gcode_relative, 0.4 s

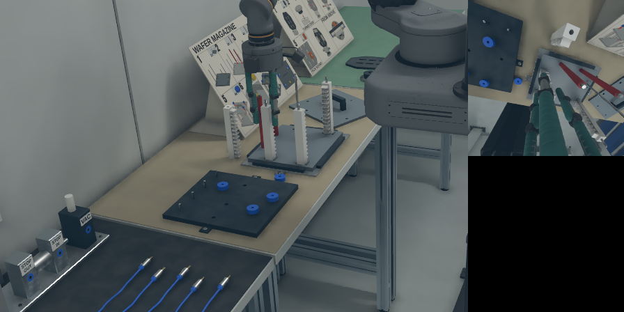R 495 -89 122, 0 1 -100, 86 -51 -1, 45. Base. Camera -254 1369 841, 46 -77 -45, -88 -46 -10

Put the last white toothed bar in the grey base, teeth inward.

G91 G1 X0.3 Y0.0 Z26.1
